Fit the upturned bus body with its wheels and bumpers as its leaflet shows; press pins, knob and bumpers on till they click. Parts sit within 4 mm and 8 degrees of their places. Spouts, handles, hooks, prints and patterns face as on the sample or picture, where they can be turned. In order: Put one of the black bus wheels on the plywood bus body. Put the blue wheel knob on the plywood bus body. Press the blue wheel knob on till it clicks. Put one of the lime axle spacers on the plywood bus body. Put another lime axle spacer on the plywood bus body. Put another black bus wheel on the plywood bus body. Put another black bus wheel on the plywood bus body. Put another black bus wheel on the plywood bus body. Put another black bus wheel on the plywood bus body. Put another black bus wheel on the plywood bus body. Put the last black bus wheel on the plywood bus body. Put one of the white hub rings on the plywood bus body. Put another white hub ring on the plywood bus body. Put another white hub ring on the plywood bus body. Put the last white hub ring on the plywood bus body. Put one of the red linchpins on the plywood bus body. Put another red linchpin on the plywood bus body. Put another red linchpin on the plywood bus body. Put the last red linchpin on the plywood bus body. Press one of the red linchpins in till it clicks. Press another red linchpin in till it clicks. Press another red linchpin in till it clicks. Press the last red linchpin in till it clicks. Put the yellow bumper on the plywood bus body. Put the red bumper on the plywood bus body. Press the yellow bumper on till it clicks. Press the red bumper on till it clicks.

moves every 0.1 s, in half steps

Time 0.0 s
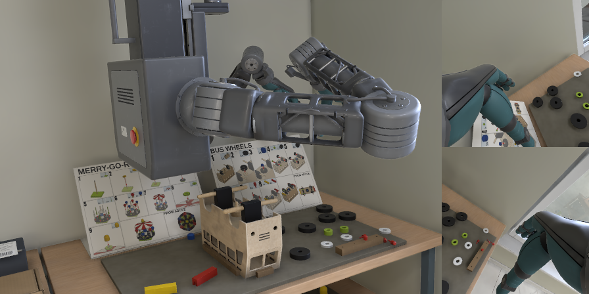C511 R576546548500600500589501545096t515488623i521606624m504606625r487607622e575528453 L552545633500600500411500455096t515512623i521394624m504394625r487393622e476560657

hold
R500496500 L500496500
R500488500e500488500 L500488500e500488500
R500474500e500474500 L500474500e500474500
R500462500e500462500 L500462500e500462500
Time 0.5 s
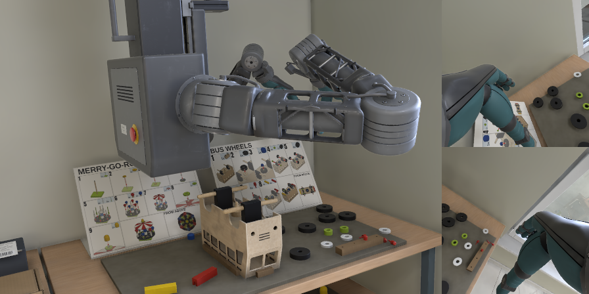C511 R576544548500600500589501545096t515488623i521606624m504606625r487607622e575526453 L552543633500600500411499455096t515512623i521394624m504394625r487393622e476558657

R500452500e501456502 L500452500e504456501
R500448500e501454502 L500448500e506452500
R500452500e500456502 L502452500e502454499
R500454500e500454500 L500454500e500454500
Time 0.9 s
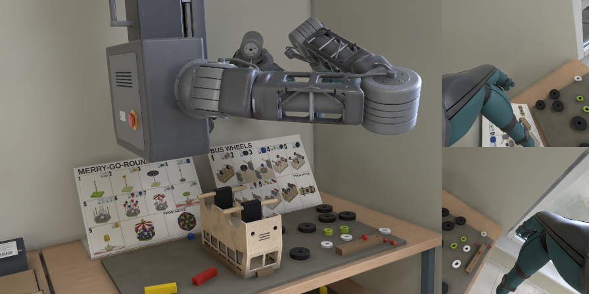C511 R576533548500600500589501545096t515488623i521606624m504606625r487607622e575517454 L552533633500600500411500455096t515512623i521394624m504394625r487393622e477548657

R500456500e500454500 L500456500e500456500
R500456500e500456500 L500456500e500456500
R500456500e500456500 L500456500e500456500
R500456500e500456500 L500456500e500456500
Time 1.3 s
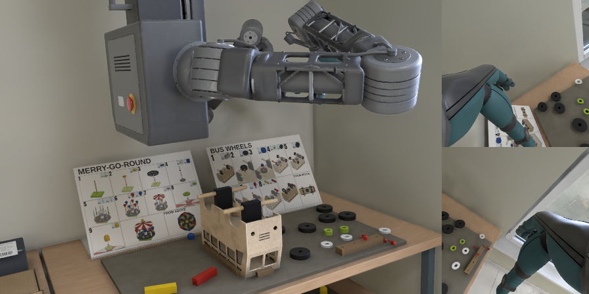C511 R576524548500600500589501545096t515488623i521606624m504606625r487607622e575507454 L552523633500600500411500455096t515512623i521394624m504394625r487393622e477539657

R500456500e500456500 L500456500e500456500
R500458500e500456500 L500458500e498458500
R500458500e500456500 L500458500e498456501
R500458500e500458500 L500458500e498458501
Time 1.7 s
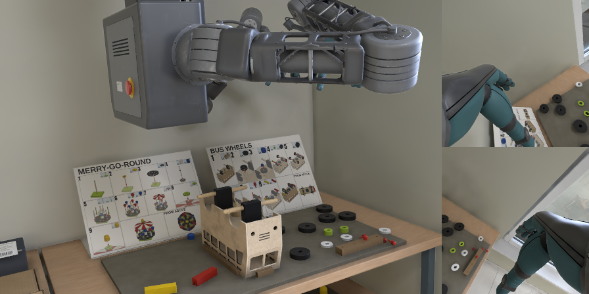C511 R576515548500600500589501545096t515488623i521606624m504606625r487607622e575498454 L552514633500600500411500455096t515512623i521394624m504394625r487393622e477530657

R500458500e500458500 L500458500e500458500
R500458500e500458500 L500460500e498460500
R500464500e499458498 L500464500e496460499
R500472500e499464496 L500472500e492466500
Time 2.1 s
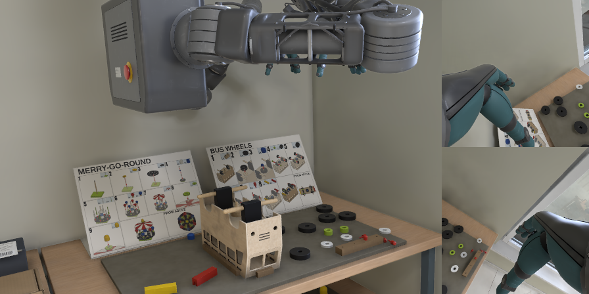C511 R576507548500600500589501545096t515488623i521606624m504606625r487607622e575490454 L552506633500600500411500455096t515512623i521394624m504394625r487393622e476522657

R500486500e499478498 L500484500e494480500
hold
hold
R500498500
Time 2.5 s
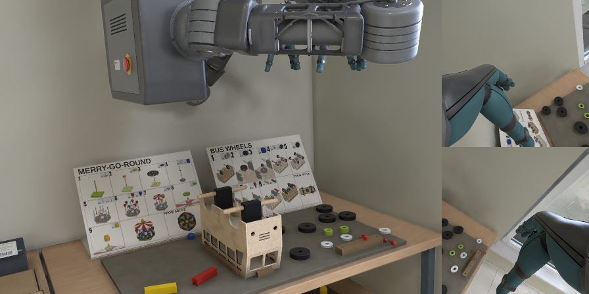C511 R576505548500600500589501545096t515488623i521606624m504606625r487607622e575487453 L552504633500600500411500455096t515512623i521394624m504394625r487393622e475519657

L500498500
hold
Rm500498500
Ri498500500m500481499r500489501
Ri496500500m500456485r500458494
Ri495500500m502444462r502436467
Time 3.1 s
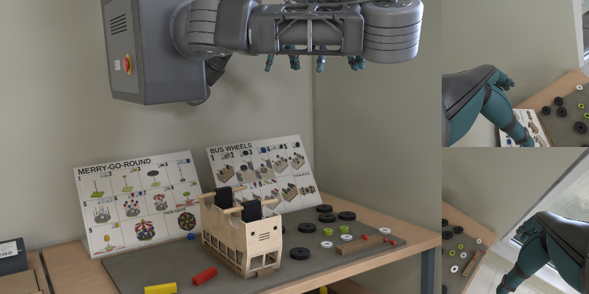C511 R576505548500600500589501545093t515488623i519606624m504586623r487592623e575487453 L552504633500600500411500455096t515512623i521394624m504394625r487393622e476519657

Ri496500500m502457456r503447447
Rm502480467r502475456
Rr501495477
Rm500498493r500499493
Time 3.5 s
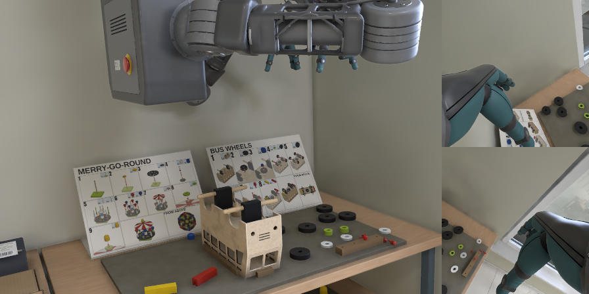C511 R576505548500600500589501545072t515488623i515605624m506544579r490540572e575487453 L552504633500600500411500455096t515512623i521394624m504394625r487393622e476519657

Rt500501501i500498501m500500495r500500494
R496514507500498500500t500512501i500490501r500501496
R491538518500496500500i500487501
R484566533500490500500t500513501i500491501
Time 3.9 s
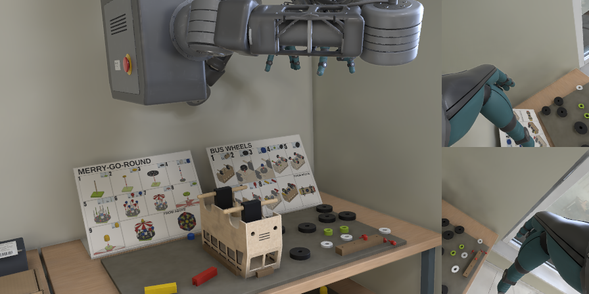C511 R576508550499600500589501546059t515495625i515596625m506544574r490540566e575488454 L552504633500600500411500455096t515512623i521394624m504394625r487393622e476519657

R477586544500486500500t500511502i500490502m500500499r500500499
R473598549500482500500t500497498i500498500m501500500r501500500
R473600551500478500500t500499500i500498500r501500500
R473598551500476500500t501517499i501483499m500500499r500500498
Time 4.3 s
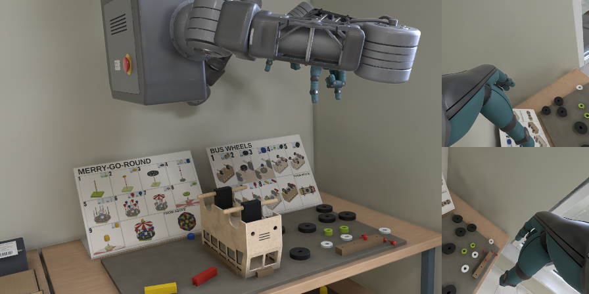C511 R571527559499600499582501557051t515501625i516590626m507544574r491540566e575498459 L552504633500600500411500455096t515512623i521394624m504394625r487393622e476519657

R473598551500474500500t500502499i500501499m500500501r499500500e496540524
R473600551502474500500t500512500i500487500m500500499r499500499e494538523
R475600550502474500500t499491499i499511499m500500501r500500501
R473600549500472500500
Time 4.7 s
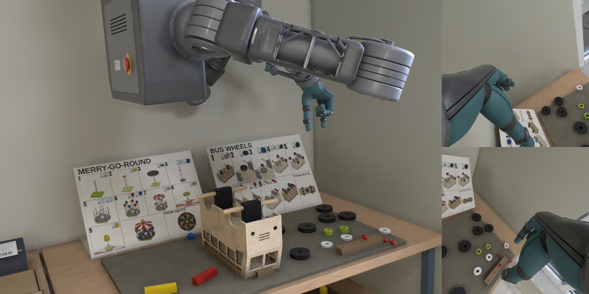C511 R565548570499600499571501571037t515510625i516581626m507544574r490540565e574506465 L552504633500600500411500455096t515512623i521394624m504394625r487393622e476519657

R473598549500470500500
R473598549502470500500
R473600549502472500500i500501500e490536533
R473600549500472500500
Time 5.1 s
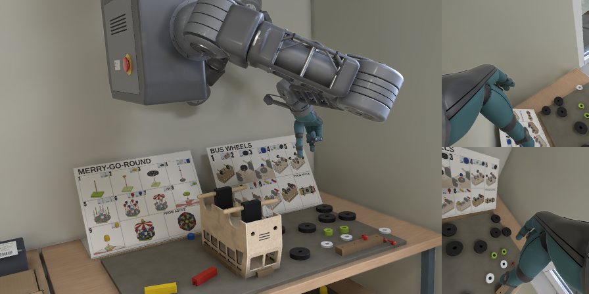C511 R559568580499600499554501584049t515503624i515591625m506544574r490540566e572515471 L552504633500600500411500455096t515512623i521394624m504394625r487393622e476519657

R475598550500470498500
R473598549502470500500
R471598549502472500500
R473598549500474500500e481530553
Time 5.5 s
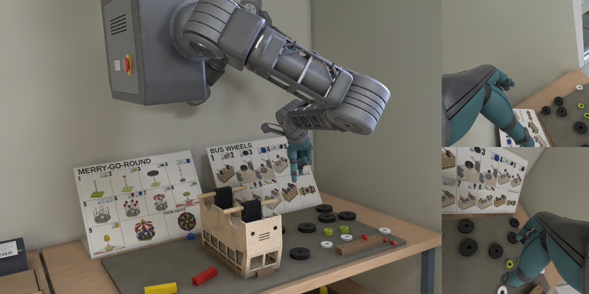C511 R554588590499600499536501593050t515502624i515591625m506544574r490540566e569523481 L552504633500600500411500455096t515512623i521394624m504394625r487393622e476519657

R473598549500474500500e479528559
R473600549502474500500e477528560
R472600547502476500500e472530563
R470598546500478500500e465528567
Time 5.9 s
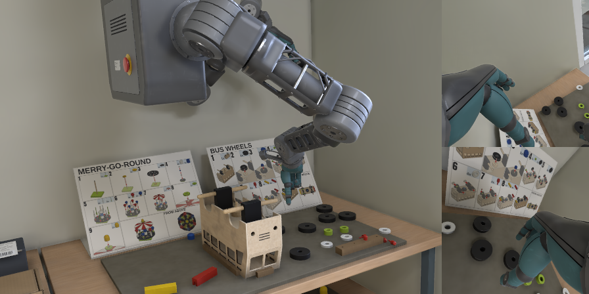C511 R548609600499600499518501598050t515502624i515591625m506544574r490540566e564529493 L552504633500600500411500455096t515512623i521394624m504394625r487393622e476519657

R470598546500480500500e458528570
R474584537502484500500e460524562
R482562524502490499500e469518544
R491534512500496498500e482510524
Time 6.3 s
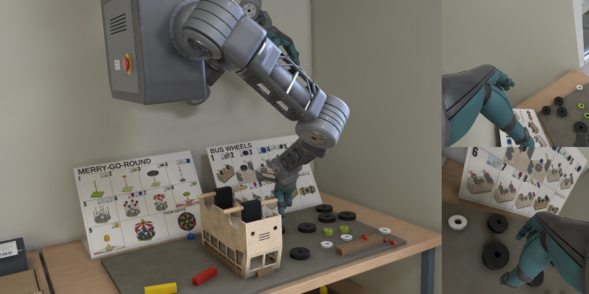C511 R543626607499600499506501600050t515502624i515591625m506544574r490540566e556533506 L552504633500600500411500455096t515512623i521394624m504394625r487393622e476519657

R495514505500498500500e491506510
hold
hold
R500502500
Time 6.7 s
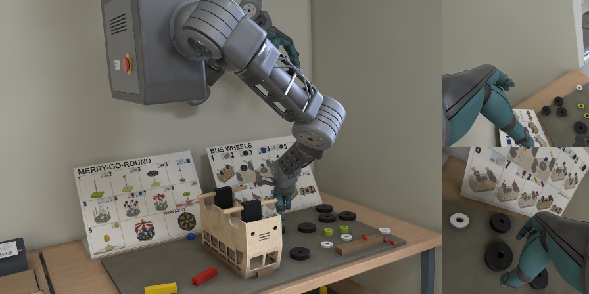C511 R542628608500600499505501600050t515502624i515591625m506544574r490540566e555534507 L552504633500600500411500455096t515512623i521394624m504394625r487393622e476519657

R490512500
R482524500
R477532501
R485530502
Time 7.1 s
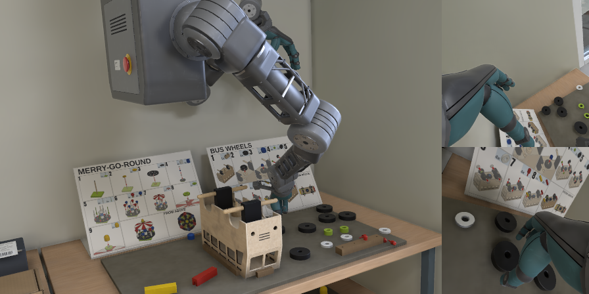C511 R539632608499600499505501600050t515502624i515591625m506544574r490540566e552536508 L552504633500600500411499455096t515512623i521394624m504394625r487393622e476519657

R494522500
R500514500
R500510498
R500508500
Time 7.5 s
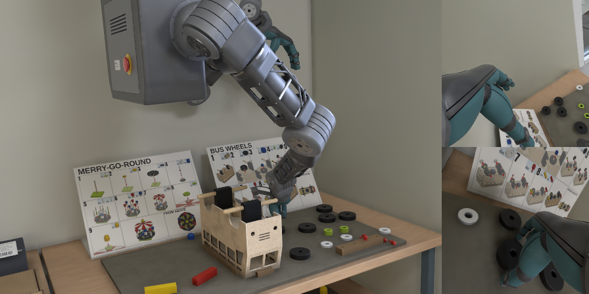C511 R538636608499600499505501600050t515502624i515591625m506544574r490540566e550538509 L552504633500600500411500455096t515512623i521394624m504394625r487393622e476519657

hold
hold
hold
R500502498
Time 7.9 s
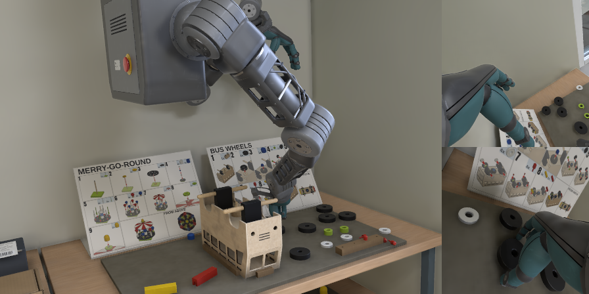C511 R538636608499600499505501600050t515502624i515591625m506544574r490540566e549538510 L552504633500600500411500455096t515512623i521394624m504394625r487393622e476519657

R500504500
hold
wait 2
Rt500512500i500488500
Rt501512500m500500499r500500499
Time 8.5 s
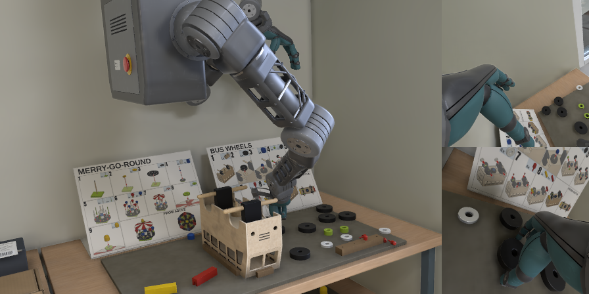C511 R538637608499600500505500600048t515504624i515590625m506544574r490540566e549538510 L552504633500600500411500455096t515512623i521394624m504394625r487393622e476519657

Rt502527498i502472498m500500497r500500497
Rt504543489i505457488
Rt504545486i506454485m500500497r500500497
Rt504546485i506454484m500500497r500500497
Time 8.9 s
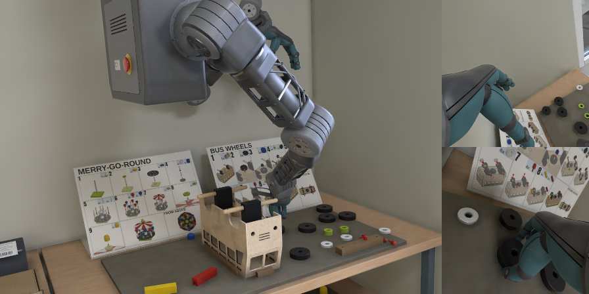C511 R538636609499600500505500600034t516514624i515582625m506544571r490540563e549538510 L552504633500600500411500455096t515512623i521394624m504394625r487393622e476519657

Rt503543486i506455485m500500497
Rt503536490i506460489m500500497r500500497
Rt501528493i505468493m500500497r500501497
R500488498t500519497i504476497m500500497
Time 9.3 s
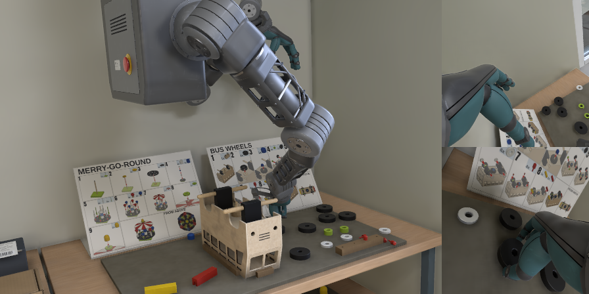C511 R539636609500600500505500600034t515514625i514582625m506544568r490540559e549538510 L552504633500600500411500455096t515512623i521394624m504394625r487393622e476519657

R497462497t500511499i502485499m500500497r500501497
R495430495t500502500i501494500m500500497
R490408489t500499500i500498500m500501499r500501500e546470462
R484398480t500505500i500495500m500500502r500500503e549466459
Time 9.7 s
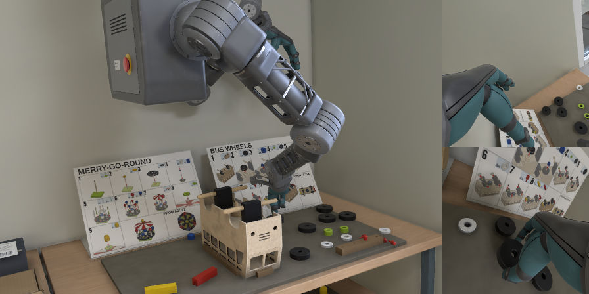C511 R537624607500600500506500600037t515510625i515582626m506544564r490542557e555535504 L552504633500600500411500455096t515512623i521394624m504394625r487393622e476519657

R478398472t501515499i501487499m500500504e544466455
R474400465t502530495i502473495m500500503
R470402462498500501500t504544487i505458487m500501500r500501500
R466408454t504545486i505457485m500500497r500501498
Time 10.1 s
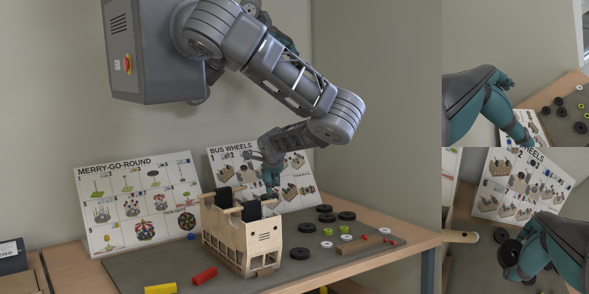C511 R532604600499600499506501600035t515513625i514581625m506544568r490542559e563529495 L552504633500600500411500455096t515512623i521394624m504394625r487393622e475519657

R462414447498498501500t504541488i506459487m500500497
R454428437t503535491i503464490m500500497r500501497e519480455
R447442429t506529493i494469492m500501498e513486454
R441462422t511523496i491474494m500501498e504498450
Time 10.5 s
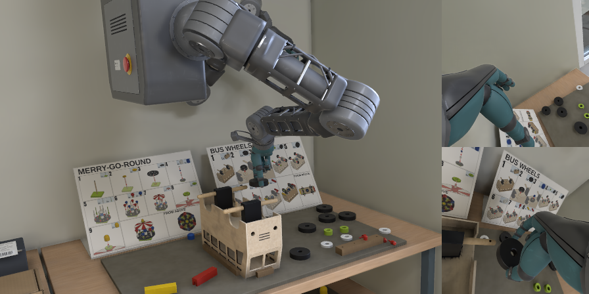C511 R523588588499600499505501600034t510514624i520581626m506545564r490543556e567525485 L552504633500600500411500455096t515512623i521394624m504394625r487393622e476519657

R436480416498500501500t510518497i496480496e495508447
R435498414t505514498i500486498e487514445
R435512414t500511499i501490499
R447524429t497509499i501492499
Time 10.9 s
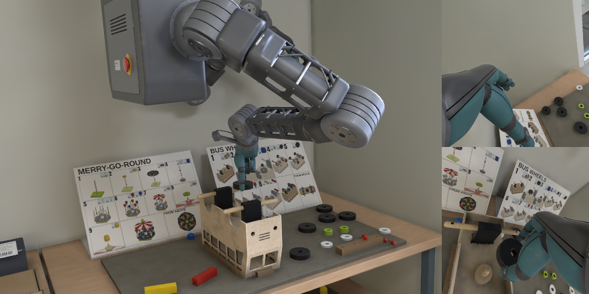C511 R510586570499600498505502600036t519512624i514581625m506545563r490543556e565528474 L552504633500600500411500455096t515512623i521394624m504394625r487393622e476519657

R466532454t497512499i502488499
R484528480t498519498i502482498m500500501r500500501
Rt501528495i504473495
R499504498498498501500t502530494i504471494
